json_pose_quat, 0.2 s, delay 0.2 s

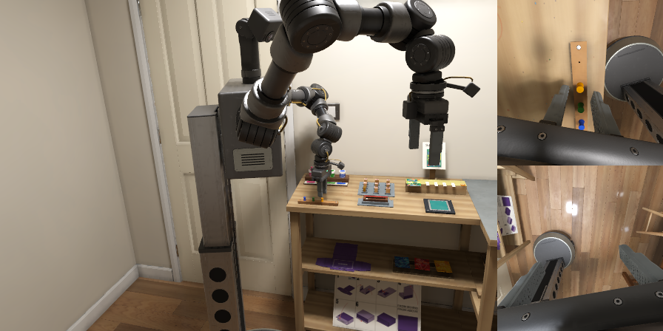R 441 -457 1333, 0 0 -100, 0 -100 0, 110. L 312 335 908, 0 0 -100, -51 -86 0, 33. Base. Camera 116 -1307 1611, -7 94 -32, 100 5 -8
{"right": {"position": [0.441, -0.457, 1.333], "rotation": [0.000, -1.000, 0.000, 0.000], "gripper": 0.110}, "left": {"position": [0.312, 0.335, 0.908], "rotation": [0.002, -0.964, 0.267, 0.001], "gripper": 0.033}, "base": [0.000, 0.000, 0.000]}

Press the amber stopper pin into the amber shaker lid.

{"right": {"position": [0.440, -0.456, 1.334]}, "left": {"position": [0.312, 0.334, 0.905], "rotation": [0.000, -0.964, 0.267, 0.000]}}
